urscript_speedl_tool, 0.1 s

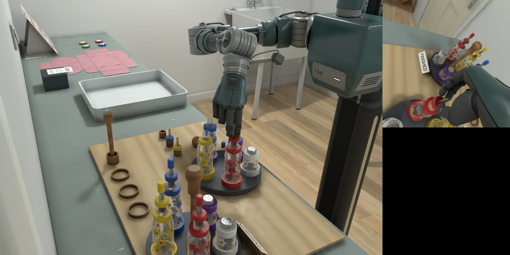R 113 421 786, 0 100 0, -25 1 -97, 13, tips 15 33 124, 24 61 125, 6 60 125, -10 41 62, -21 40 57. Base. Camera 621, 0 47 88, 100 0 0

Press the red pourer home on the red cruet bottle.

speedl(in_tool([0.000, 0.000, 0.000, 0.00, 0.00, 0.00]), a=5)
rq_move(209)
set_thumb([0.000, 0.000, 0.000])
set_index([0.000, 0.000, 0.000])
set_middle([0.000, 0.000, 0.000])
set_ring([0.000, 0.000, 0.016])
set_little([-0.001, -0.010, 0.005])
set_base([0.000, 0.000, 0.00])
